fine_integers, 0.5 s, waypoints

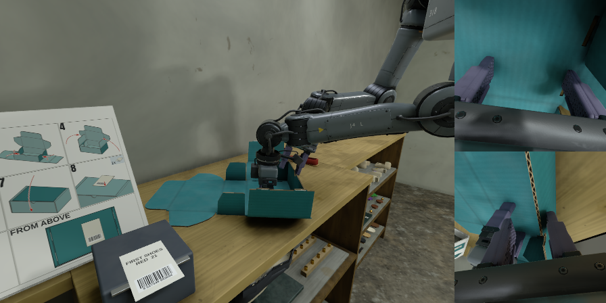R 432 28 89, 30 38 -88, -90 -19 -39, 44. L 497 136 15, 4 1 -100, -21 98 0, 94. Base. Camera 416 756 349, 29 -92 -28, -95 -30 -1
43214,2829,8875,-21028,15943,-164,4363,49657,13601,1515,-3273,30877,62,9399,0,0,0

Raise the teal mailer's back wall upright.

43146,2741,8885,-21023,15943,-171,4323,48995,13567,-12,-3184,30870,18,9400,15,-7,-1
